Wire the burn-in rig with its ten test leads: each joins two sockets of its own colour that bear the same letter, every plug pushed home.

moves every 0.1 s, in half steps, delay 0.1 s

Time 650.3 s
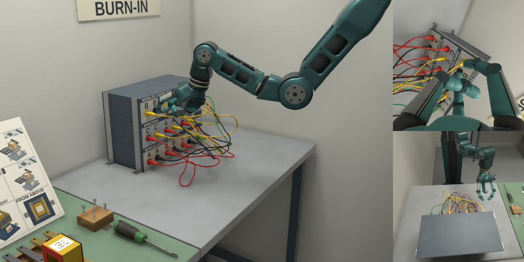C520 R477594542431556545460418541030t500530606i517510652m483510652e570571510

R535526413500512504500
R531536415496512502500
R527540419496512500500
R518530446496508500500
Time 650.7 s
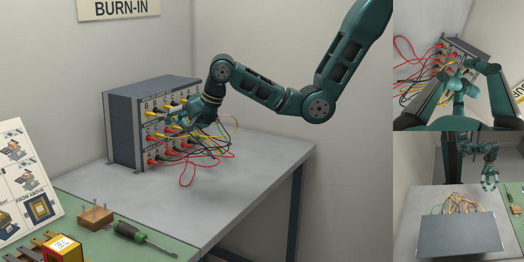C520 R485599523433553552468416544030t500529606i517510652m483510652e580577500

R507512479
hold
R499500503
hold
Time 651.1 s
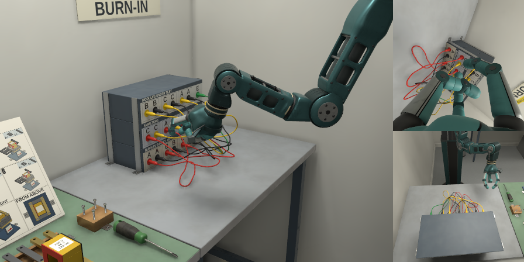C520 R488603515435554554470417547030t500530606i517510652m483510652e583578498

hold
hold
hold
hold
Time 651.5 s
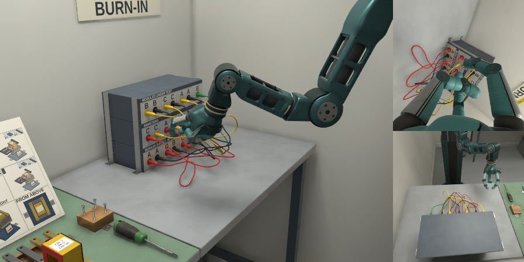C520 R488603516435554554470417547030t500530606i517510652m483510652e582578498

hold
hold
hold
hold
hold
